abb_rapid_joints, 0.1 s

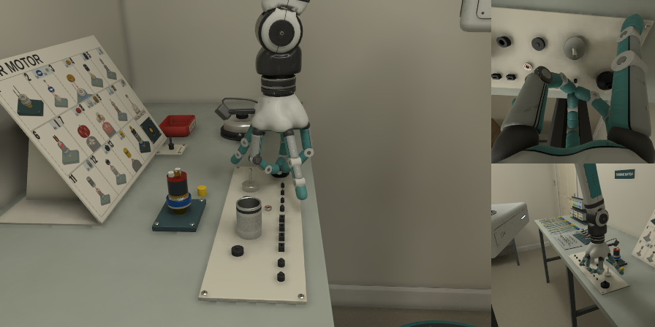R joints -31 50 116 1 14 149, 429 226 891, 0 0 -100, -49 -87 0, 3, tips 0 -9 132, 98 -32 141, 7 7 132, -7 8 133, -100 -32 140. Torso joints 861. Camera 161 889 1212, 42 -82 -39, -90 -44 -3
MoveAbsJ [-31.3,49.8,116.1,0.9,14.2,149.5], vmax, fine, tool0;
g_MoveTo 3.4;
Set_thumb [0.0,-8.6,131.9];
Set_index [97.9,-31.8,141.3];
Set_middle [6.7,7.4,132.4];
Set_ring [-6.6,8.1,132.6];
Set_little [-99.9,-32.4,140.0];
Set_torso [861.3];

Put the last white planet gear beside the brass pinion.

MoveAbsJ [-33.6,48.8,109.7,0.6,21.5,151.9], vmax, fine, tool0;
g_MoveTo 0.1;
Set_thumb [0.0,-6.8,129.9];
Set_index [101.0,-32.9,138.4];
Set_middle [4.1,6.2,130.3];
Set_ring [-3.6,5.6,130.2];
Set_little [-102.2,-33.4,138.8];
